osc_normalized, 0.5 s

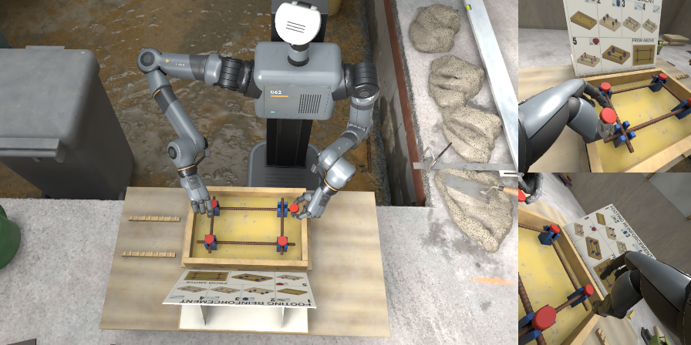R 467 -304 355, 37 1 -93, 80 50 32, 28, tips 17 15 123, 26 77 125, 6 44 75, -13 40 66. L 429 19 298, -13 -64 -75, -99 5 13, 15, tips 16 -25 123, 25 -68 124, 6 -45 63, -13 -42 57. Base. Camera 948 -73 1609, -45 -3 -89, -4 100 -1

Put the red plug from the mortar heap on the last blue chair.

[0.000, 0.000, 0.000, 0.000, 0.000, 0.000, 0.41, 0.000, 0.000, 0.000, 0.000, 0.000, 0.000, 0.000, 0.000, 0.000, 0.000, 0.000, 0.000, -0.146, -0.260, -0.019, -0.400, 0.086, -0.002, 0.99, 0.000, 0.000, 0.000, 0.000, 0.000, 0.000, 0.000, 0.000, 0.000, -0.001, -0.011, -0.010, 0.000, 0.000, 0.000]
